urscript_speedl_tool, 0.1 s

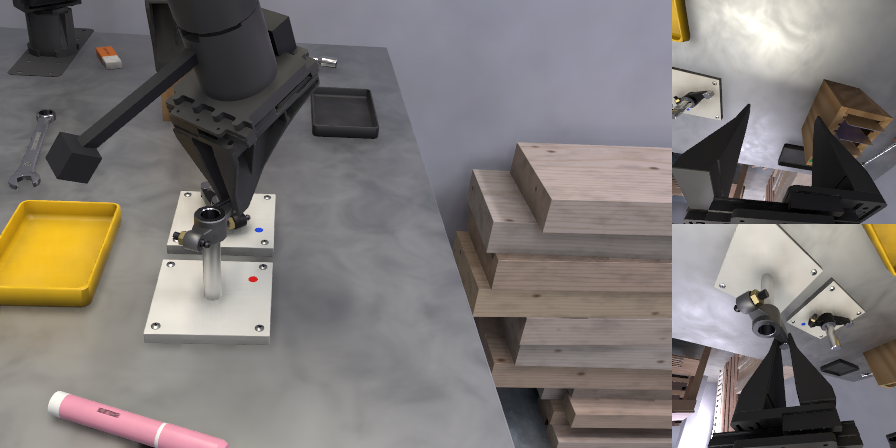R -61 292 477, 23 93 29, -79 0 61, 11. L -159 261 717, 4 100 -2, -9 2 100, 75. Camera 376, 4 54 84, 100 -7 0

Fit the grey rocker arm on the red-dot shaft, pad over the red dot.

speedl(in_tool([0.008, 0.000, 0.022, 0.00, 0.00, 0.00]), a=5) # right
rq_move(250) # right
speedl(in_tool([0.000, 0.000, 0.000, 0.00, 0.00, 0.00]), a=5) # left
rq_move(0) # left
